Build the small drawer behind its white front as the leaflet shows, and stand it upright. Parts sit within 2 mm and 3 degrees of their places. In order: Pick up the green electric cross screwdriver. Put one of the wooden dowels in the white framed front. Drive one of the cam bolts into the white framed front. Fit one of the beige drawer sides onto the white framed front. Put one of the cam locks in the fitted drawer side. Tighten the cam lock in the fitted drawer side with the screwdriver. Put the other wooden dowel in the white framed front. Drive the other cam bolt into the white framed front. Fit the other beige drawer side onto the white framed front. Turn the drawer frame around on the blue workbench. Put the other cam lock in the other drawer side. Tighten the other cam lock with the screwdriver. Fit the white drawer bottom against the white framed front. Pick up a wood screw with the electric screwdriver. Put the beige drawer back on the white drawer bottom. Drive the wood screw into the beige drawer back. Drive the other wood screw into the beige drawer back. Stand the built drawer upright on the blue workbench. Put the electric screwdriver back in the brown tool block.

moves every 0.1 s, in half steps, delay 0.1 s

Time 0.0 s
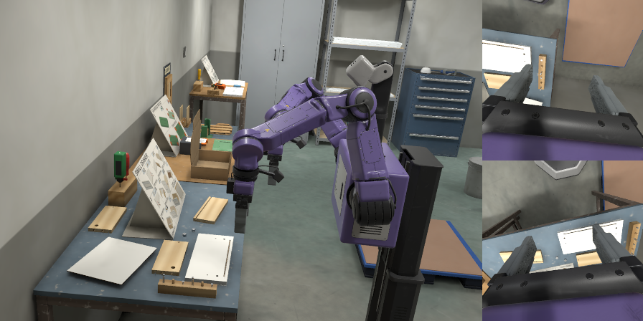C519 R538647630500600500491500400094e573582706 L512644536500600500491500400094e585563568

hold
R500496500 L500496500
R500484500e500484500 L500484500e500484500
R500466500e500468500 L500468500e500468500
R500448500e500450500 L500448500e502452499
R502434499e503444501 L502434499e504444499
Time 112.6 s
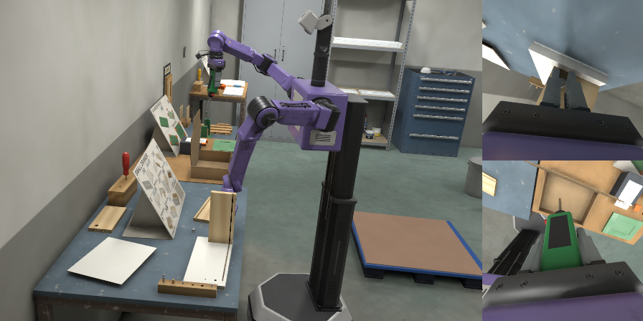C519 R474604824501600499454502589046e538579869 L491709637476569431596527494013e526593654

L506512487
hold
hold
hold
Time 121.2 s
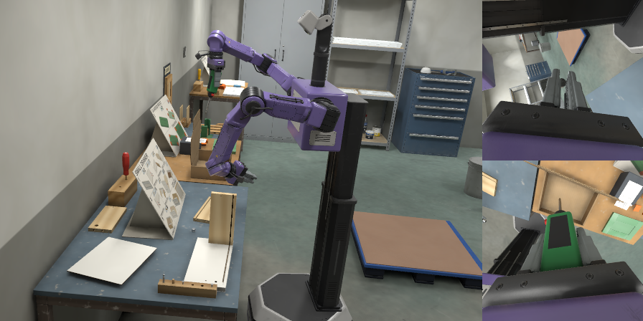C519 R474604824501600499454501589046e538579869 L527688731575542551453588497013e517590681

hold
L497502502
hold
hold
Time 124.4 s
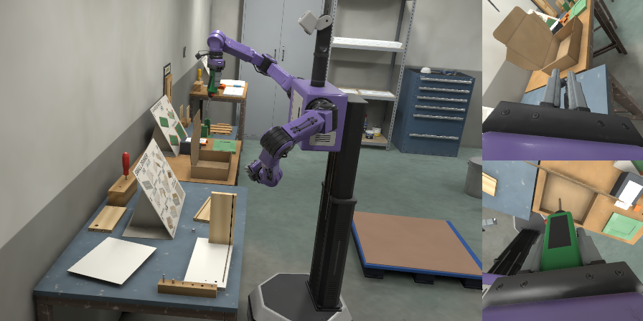C519 R474604824501600499454501589046e538579869 L520683747457522588558581509013e539615638

L462520405525474462500
L462520405524474463500
L462520405525476462500
L464520404524474463500
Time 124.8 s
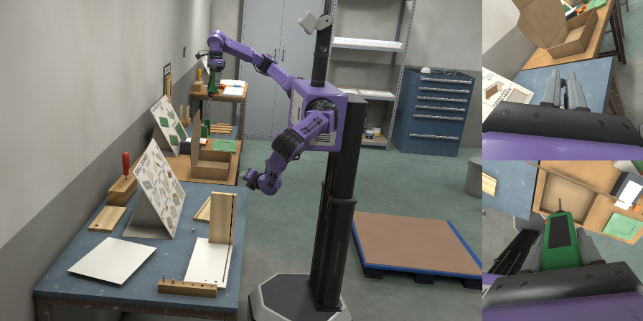C519 R474604824501600499454501589046e538579869 L514686732449520583571565528013e549614630

L464520404525474462500
L464520404522474461500e536482479
L464522404522474461500
L466522405520472461500
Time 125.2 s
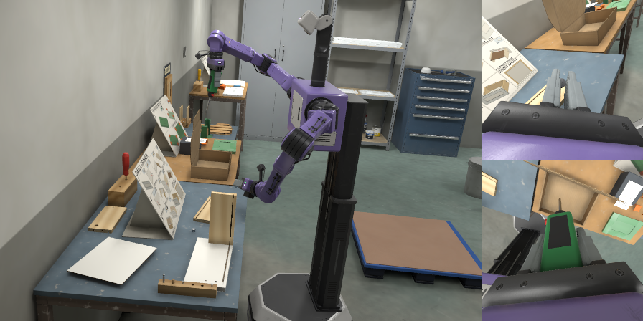C519 R474604824501600499454501589046e538579869 L508689717442521578578543546013e556612625

L468526404515470461500
L472528403508468461500
L475530404503468460500
L480532408498466461500
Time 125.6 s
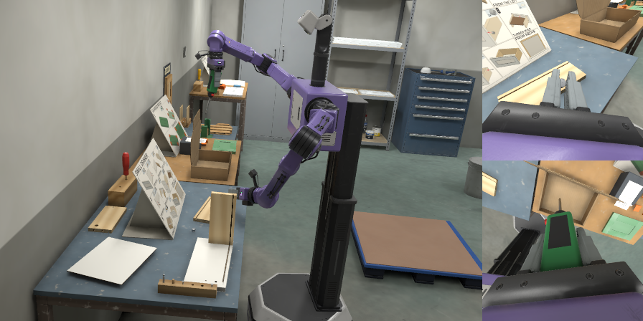C519 R474604824501600499454501589046e538579869 L503694701435529570576522561013e562609622

L484532410494466461500
L488534412489468462500
L488534412486468461500
L491534413486468461500
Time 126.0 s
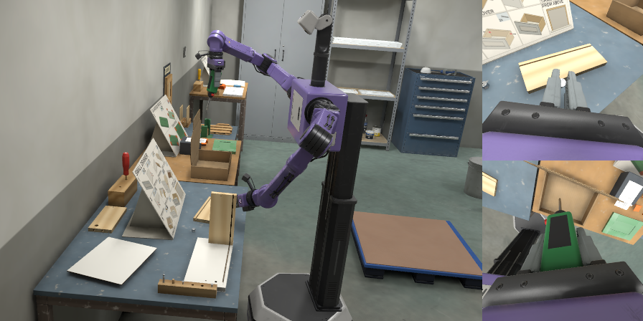C519 R474604824501600499454501589046e538579869 L500699687431545557567509574013e570606619

L492536415486468461500
L494542422487472466500
L498550435487476470500
L498556456491484479500
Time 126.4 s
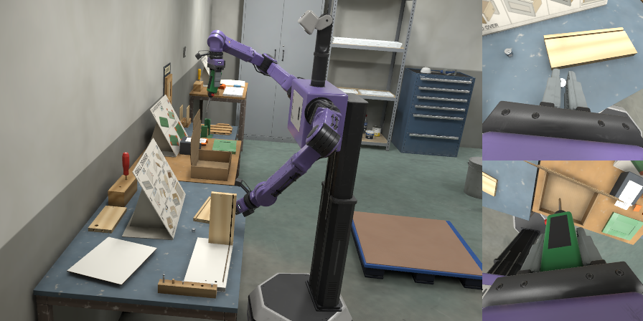C519 R474604824501600499454501589046e538579869 L499705673434563541554502584013e576605618

L498556475
L499544491
L502528499500500500500
hold
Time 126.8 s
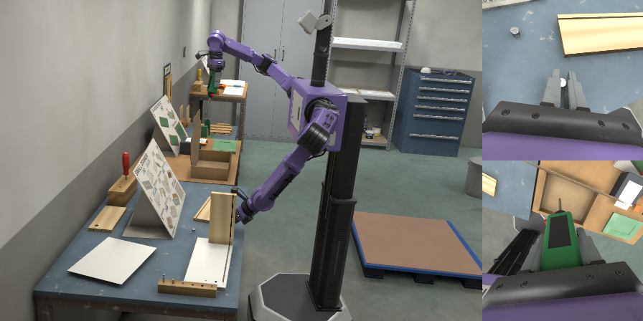C519 R474604824501600499454501589046e538579869 L498714669437569536550501587013e568605620

L500504500
hold
hold
hold
L500502500500500500511
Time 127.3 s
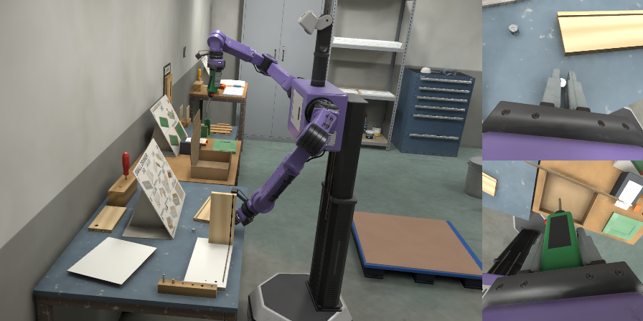C519 R474604824501600499454501589046e538579869 L498714669437569536550501587013e567606620

hold
hold
hold
L502498499
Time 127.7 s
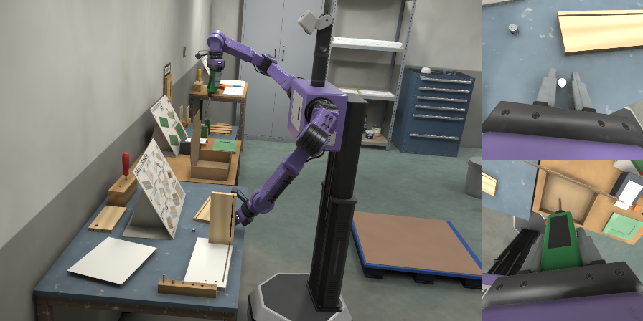C519 R474604824501600499454501589046e538579869 L498715669437569536550500587024e567606620

hold
L502498499501496502500
L502496499502490503500
L503496498502486503500
hold
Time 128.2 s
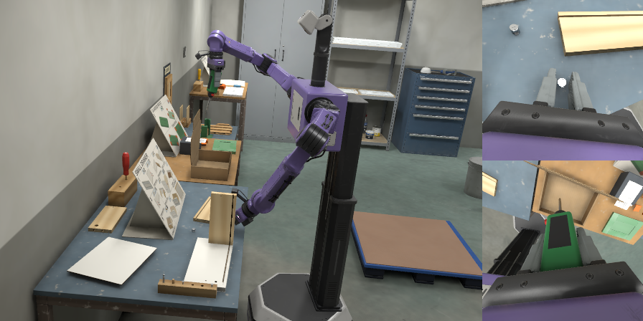C519 R474604824501600499454501589046e538579869 L498715669436568535548500588024e567606620

hold
hold
L500500500
hold
hold
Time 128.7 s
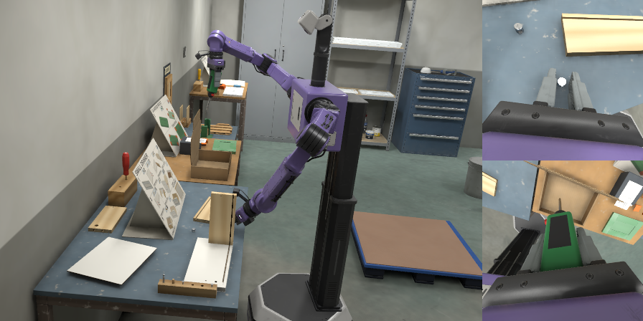C519 R474604824501600499454501589046e538579869 L499714669433567532544500590024e567606620

hold
L498498501
hold
L498498501500500500476
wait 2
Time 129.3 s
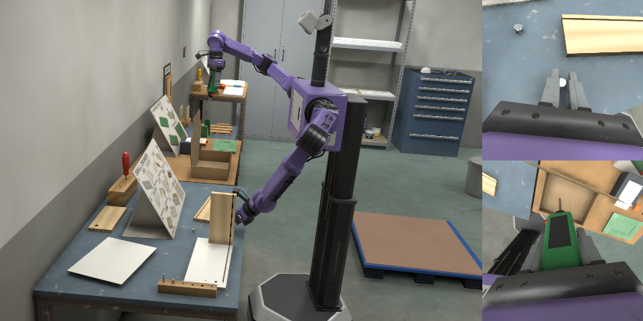C519 R474604824501600499454501589046e538579869 L498714669433567532544500590013e567606620

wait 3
L498472501500502500500
L496446505501506497500
L484438515500518493500
L474452529500530488500
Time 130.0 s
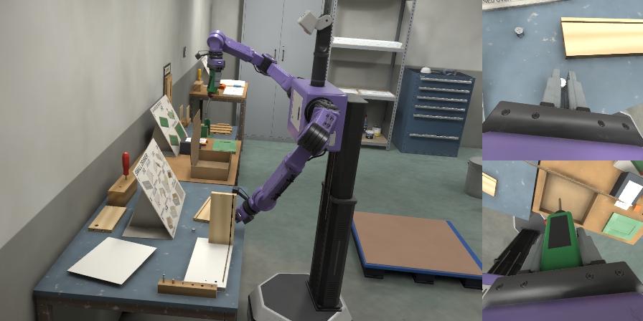C519 R474604824501600499454501589046e538579869 L498711669434568533545500589013e569604620

L463472539497542485500
L459486539495546482500
L458492535494548480500
L461492532496548479500
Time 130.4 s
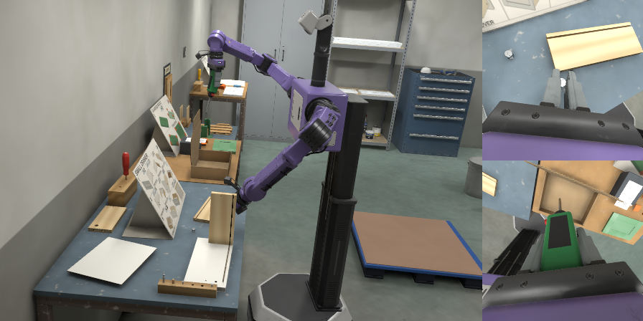C519 R474604824501600499454501589046e538579869 L493705675447572544561497579013e569602620

L463488531497548481500
L461484532495548482500
L460478526492546484500
L458470516487546484500
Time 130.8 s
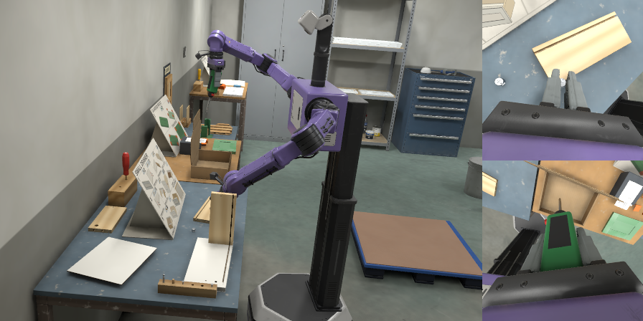C519 R474604824501600499454501589046e538579869 L487703680468578553579492560013e562606622

L459454489478540488500
L463436462468534492500
L469416432460522500500e488424510
L476404408454512506500
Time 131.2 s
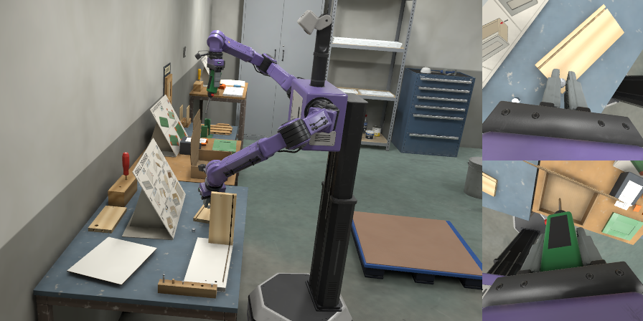C519 R474605824501600499454501589046e538579869 L480697680487585550591490541013e552602627

L479398394450506511500
L483396389449504514500
L484400391449504514500
L486408394449504514500
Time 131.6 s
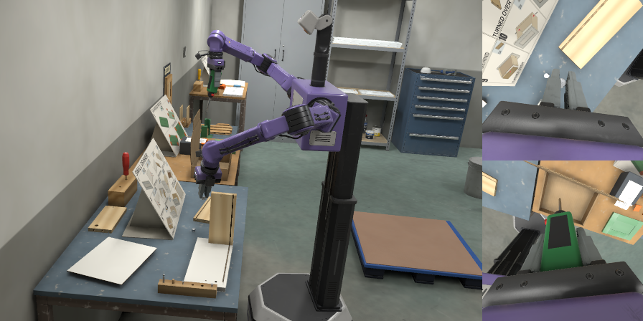C519 R474604824501600499454501589046e538579869 L476681665484595528593505536013e555590626

L492432407450504511500
L502462422449504510500
L514504445448506505500
L524540463447506503500
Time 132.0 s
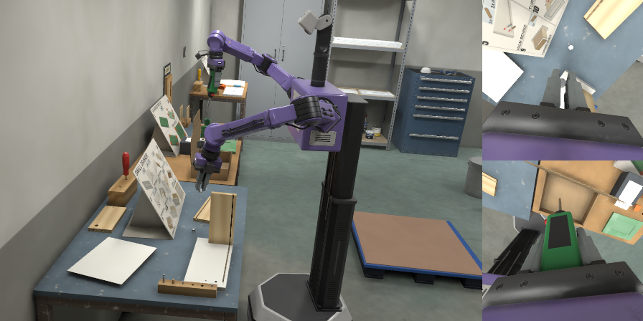C519 R474604824501600499454501589046e538579869 L474669649478598502593520530013e560582626

L536574481448508501500
L542594494448508501500
L547608503450510500500
L548610504450510500500
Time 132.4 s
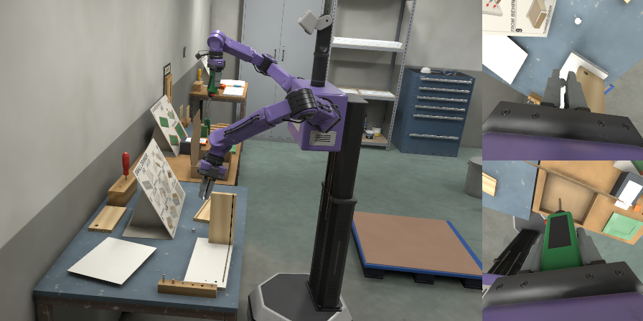C519 R474604824501600499454501589046e538579869 L479678644477594474594528519013e554578630

L549612506450510500500
L548610504450510500500
L547608503451510499500
L542600494456508498500
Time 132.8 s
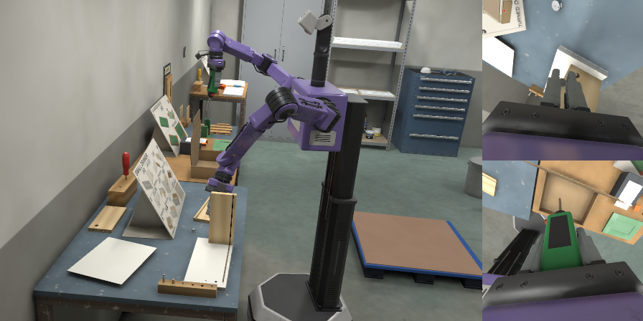C519 R474604824501600499454501589046e538579869 L486696645475583450595531505013e538582641

L530572476468506499500
L516540459481504500500
L506514458
hold
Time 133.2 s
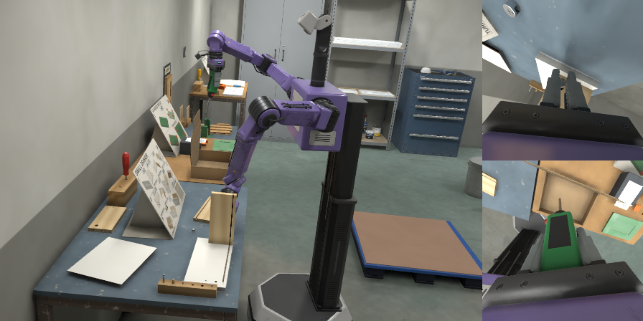C519 R474605824501600499454502589046e538579869 L491709642474571435595531495013e528593651

L502500489
hold
hold
hold
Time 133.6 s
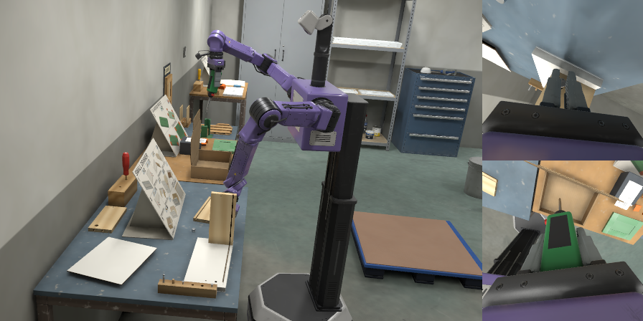C519 R474604824501600499454501589046e538579869 L492709639473571434595531494013e528593650

L501498490
L499498484497500499500
L498498482e504504492
hold
